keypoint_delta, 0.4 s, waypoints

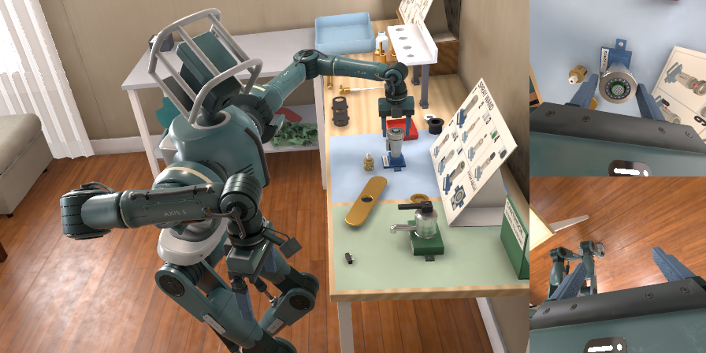R -104 696 678, 0 100 0, -34 0 -94, 110. L 319 903 1528, 0 100 0, 99 0 -15, 63. Base. Camera 1023, -7 55 83, 99 13 0

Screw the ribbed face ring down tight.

L500499501480501567519501432 B500500500
